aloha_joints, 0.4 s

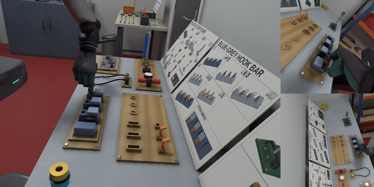R joints -54 37 3 108 -33 68 156, 339 233 51, 5 -2 -100, 23 -97 3, 1, tips 14 35 123, 16 57 125, 6 45 63, -10 42 56, -22 41 51. Torso joints 629. Camera 626 -427 424, -14 87 -47, 97 21 10
[-0.943, 0.637, 0.052, 1.880, -0.578, 1.180, 2.727, 0.01, 0.014, 0.035, 0.123, 0.016, 0.057, 0.125, 0.006, 0.045, 0.063, -0.010, 0.042, 0.056, -0.022, 0.041, 0.051, 0.629]

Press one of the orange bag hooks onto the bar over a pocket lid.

[-0.946, 0.664, 0.050, 1.877, -0.581, 1.163, 2.737, 0.00, 0.016, 0.044, 0.120, 0.018, 0.046, 0.121, 0.006, 0.045, 0.063, -0.010, 0.043, 0.056, -0.021, 0.041, 0.051, 0.628]
